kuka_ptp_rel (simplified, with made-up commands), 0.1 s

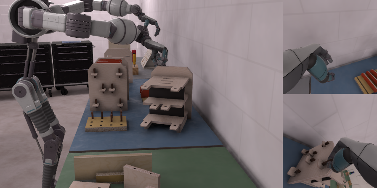R joints 97 51 -94 99 30 -97 70, 769 -410 282, -5 -52 -85, 85 -47 23, 0, tips 20 48 152, 24 70 154, 9 56 78. L joints 129 60 -122 85 118 -38 22, 810 357 416, 0 -47 -88, -100 2 -1, 42, tips 21 -27 153, 34 -89 154, 9 -89 154. Torso joints 542. Base. Camera 549 -2011 565, 7 96 -26, 100 -7 -1

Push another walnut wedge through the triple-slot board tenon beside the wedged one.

R: PTP_REL {A1 0.01, A2 0.05, A3 0.02, A4 0.11, A5 -0.01, A6 -0.06, A7 0.02}
L: PTP_REL {A1 0.08, A2 0.08, A3 -0.02, A4 0.11, A5 -0.06, A6 0.00, A7 0.05}
L: GRIP(42.2)
